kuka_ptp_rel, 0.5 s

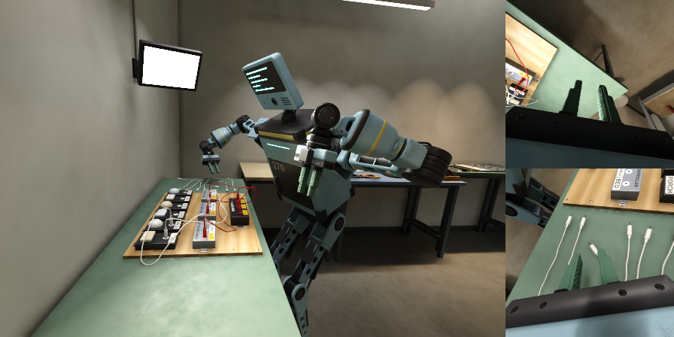R joints 64 109 -75 93 152 -81 51, 249 -526 80, -2 76 -65, 100 3 1, 27. L joints 148 89 -95 127 -81 102 -139, 367 419 244, 20 1 -98, -3 100 0, 27. Torso joints 413. Base. Camera 849 909 443, -51 -83 -21, -86 51 5

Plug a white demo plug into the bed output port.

R: PTP_REL {A1 -0.35, A2 -11.57, A3 9.91, A4 -7.07, A5 -13.98, A6 -13.42, A7 -2.20}
L: PTP_REL {A1 0.04, A2 0.07, A3 0.03, A4 0.06, A5 0.02, A6 0.03, A7 -0.01}
